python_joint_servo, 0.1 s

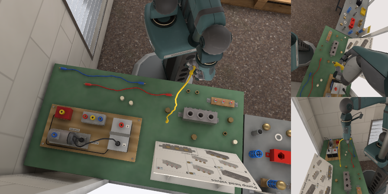R joints -87 5 89 82 -46, 98 405 442, 41 -39 -83, -54 63 -56, 1, tips 19 35 106, 19 57 107, 6 44 63. Torso joints 700. Base. Camera 342 675 1174, -8 -28 -96, -97 26 1
arm.servo_j([-1.512, 0.092, 1.552, 1.429, -0.804])
arm.gripper.move(0.001)
arm.move_thumb(0.019, 0.035, 0.106)
arm.move_index(0.019, 0.057, 0.107)
arm.move_middle(0.006, 0.044, 0.063)
torso.move(0.700)
base.move(0.000, 0.000, 0.000)

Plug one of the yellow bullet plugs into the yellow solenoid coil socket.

arm.gripper.move(0.000)
arm.move_thumb(0.020, 0.053, 0.094)
arm.move_index(0.023, 0.038, 0.094)
